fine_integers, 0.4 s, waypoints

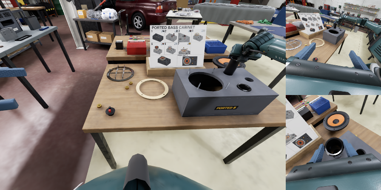R 698 -539 256, 70 -39 -60, -49 -87 -1, 61. L 327 277 373, 44 -87 -22, -90 -44 -5, 110. Base. Head -2 43. Camera 112 -3 534, 74 -3 -68, -4 -100 0
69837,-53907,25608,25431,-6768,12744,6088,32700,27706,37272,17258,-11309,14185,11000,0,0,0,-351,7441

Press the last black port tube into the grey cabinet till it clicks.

69840,-54064,21206,25431,-6765,12736,5195,32704,27706,37274,17258,-11308,14186,11000,0,-5,0,-351,7440
